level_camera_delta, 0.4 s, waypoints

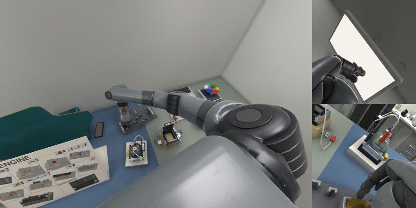R -165 679 343, 2 100 1, 17 0 -99, 9, tips 16 28 124, 25 63 125, 6 44 67, -13 43 58. L -417 -138 53, 39 -76 53, 87 48 5, 96, tips 17 13 122, 29 -106 123, 6 -107 125, -18 -107 121. Base. Head -30 54. Camera 1576, 0 81 59, 100 0 0

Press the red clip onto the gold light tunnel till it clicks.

R500498500500500500499t501501500i500501500m500500507r500499507 L500500500 B500500500
